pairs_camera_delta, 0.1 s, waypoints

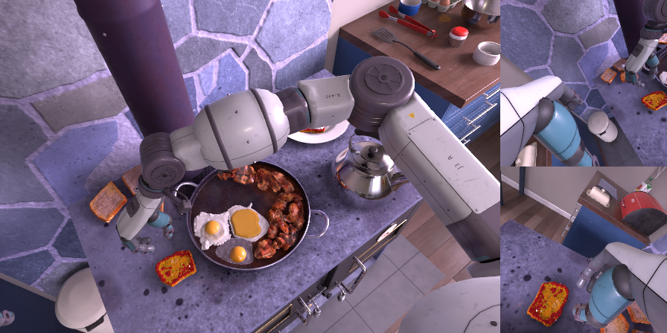R -229 177 779, 16 55 82, -88 46 -14, 30, tips 21 33 153, 33 83 155, 9 84 154. L -348 283 450, 7 59 80, 56 64 -52, 119, tips 21 14 152, 30 -130 154, 6 -130 154. Base. Camera 839, -7 -59 -80

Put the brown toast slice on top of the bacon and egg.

R: position x=-19 y=+28 z=-4 rotation rx=-0.4 ry=-1.7 rz=-0.6 grip=+1 thumb thumb_x=+0 thumb_y=+0 thumb_z=+0 index index_x=+0 index_y=+0 index_z=+0 middle middle_x=+0 middle_y=+0 middle_z=+0 | L: position x=+1 y=+1 z=+0 rotation rx=+0.1 ry=+0.1 rz=+0.0 | base forward=-1 left=+0 turn_left=+0.0
